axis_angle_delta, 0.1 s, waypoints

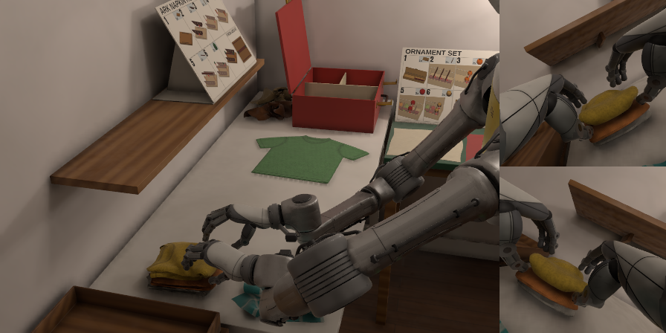R 725 68 78, 63 26 -73, 74 10 67, 49, tips 13 18 134, 25 83 136, 6 83 135, -11 84 131. L 720 175 77, 64 -22 -73, -74 5 -67, 49, tips 13 -18 134, 25 -83 135, 6 -83 135, -11 -83 131. Base. Camera 262 1175 888, 28 -85 -45, -95 -30 -4

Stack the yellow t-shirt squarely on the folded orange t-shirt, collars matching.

right position: -0.1 0.1 -0.1; rotation: 0.86 -0.50 -0.05 0.3; thumb: 0.0 -0.1 0.0; index: 0.0 0.0 0.0; middle: 0.0 0.1 -0.1; ring: 0.0 0.0 0.0
left position: 0.0 0.0 0.0; rotation: 0.00 -1.00 0.00 0.5; gripper: 4.9; thumb: 0.0 0.0 0.0; index: 0.0 -0.1 0.0; middle: 0.0 0.0 0.0; ring: 0.0 0.0 0.0
base: 0.0 0.0 0.0
